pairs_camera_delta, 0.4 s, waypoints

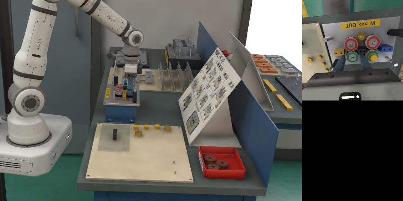R -87 -42 1636, -6 92 38, -3 -38 93, 45. Base. Camera 685, 6 -92 -38

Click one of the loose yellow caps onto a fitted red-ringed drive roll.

position x=+1 y=-17 z=-9 rotation rx=-0.1 ry=+0.2 rz=-0.1 | base forward=+0 left=+0 turn_left=+0.0
